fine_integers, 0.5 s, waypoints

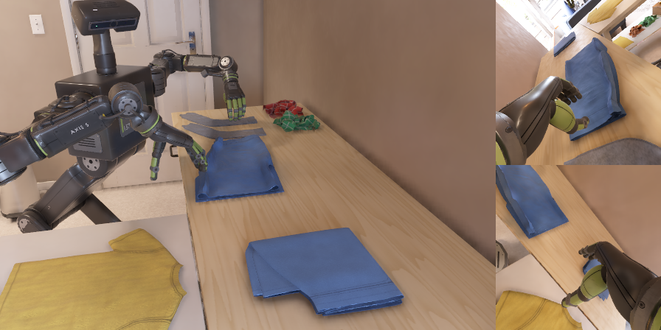R 401 -289 985, 1 -1 -100, 65 76 0, 96, tips 15 -12 123, 21 106 124, 4 106 125, -13 107 122, -28 104 102. L 279 397 898, 6 -12 -99, -51 85 -14, 42, tips 15 -18 124, 21 -75 125, 4 -75 125, -13 -76 122, -27 -78 109. Base. Camera 877 -1128 1423, -30 86 -41, 95 32 -2
40095,-28950,98496,10763,29430,-41,9600,1506,-1189,12270,2090,10564,12423,379,10628,12540,-1272,10702,12151,-2826,10421,10233,27882,39739,89847,-8249,29984,-2091,4173,1524,-1843,12389,2114,-7517,12505,386,-7514,12517,-1261,-7599,12153,-2743,-7814,10896,0,0,0

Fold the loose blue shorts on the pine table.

40043,-28952,98520,10758,29422,-43,9600,1509,-1202,12266,2084,10562,12433,382,10605,12468,-1266,10737,12200,-2773,10451,10188,27831,40117,79583,-8209,29890,-2511,4177,1479,-1772,12407,2112,-7494,12514,381,-7551,12486,-1263,-7583,12150,-2736,-7873,10896,16,3,0
